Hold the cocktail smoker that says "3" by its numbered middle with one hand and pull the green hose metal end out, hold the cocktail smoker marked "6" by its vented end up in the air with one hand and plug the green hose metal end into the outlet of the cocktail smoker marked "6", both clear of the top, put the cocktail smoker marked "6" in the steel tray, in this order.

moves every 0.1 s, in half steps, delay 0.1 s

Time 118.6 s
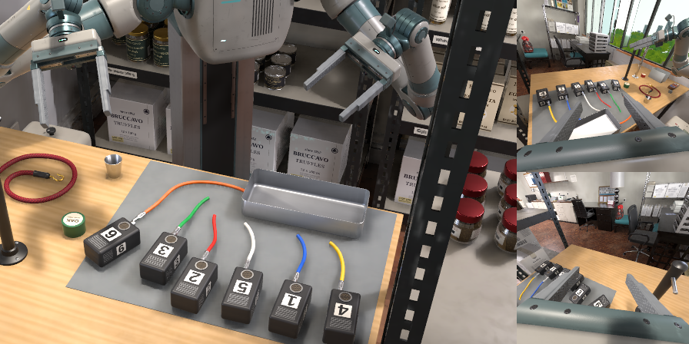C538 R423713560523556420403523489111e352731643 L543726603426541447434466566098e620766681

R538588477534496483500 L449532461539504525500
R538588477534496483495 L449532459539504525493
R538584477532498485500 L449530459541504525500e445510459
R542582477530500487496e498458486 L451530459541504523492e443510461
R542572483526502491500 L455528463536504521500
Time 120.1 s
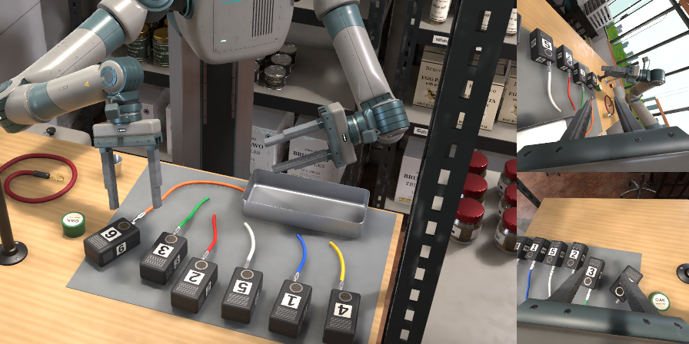C538 R452759551507588454405520523078e379739613 L514744578405526485472405516044e589770661

R562556503517522524497e592486430 L433536469524502515493
R556550503514520522500e585482440 L429538478516500510500
R546542503512516518500e571482452 L430538486
R534530503508512512500e553484467 L444530493
R522518504506508508500e534488479 L460522497
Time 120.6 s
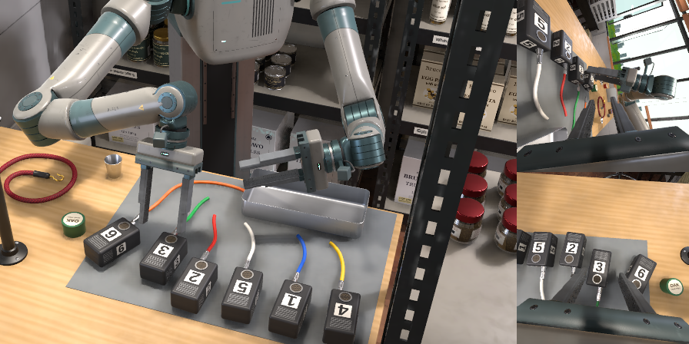C538 R462769551489592463407503536075e394736602 L501752573403520489479402504037e580771658

R514510504e518488488 L478512500
Re504486494 L490506502500500500497
hold
R502498502500500500500 L500498502
hold
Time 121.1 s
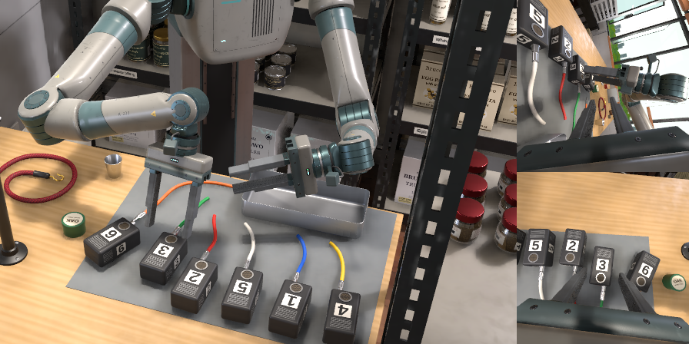C538 R465771551486593465408500539075e397733600 L497754573403521488479402504034e576772658

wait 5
R500496504 L502496504
R500494506 L502494506
hold
hold
hold
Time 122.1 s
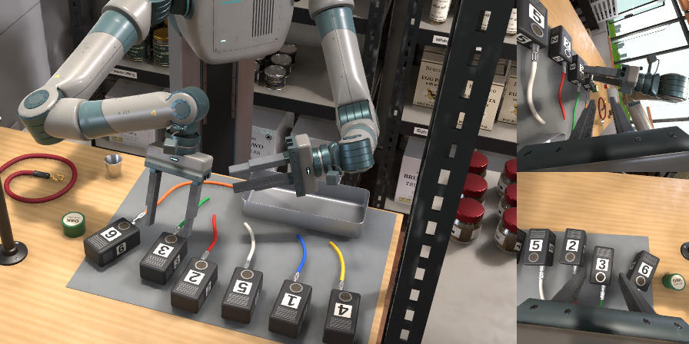C538 R465771551486593465408500539075e397733600 L497754573403521488479402504034e576772658

R500504498e502494498
R500514492e500492498
R496528484e494490500
R494542478e496498502
R491550474
R491556472
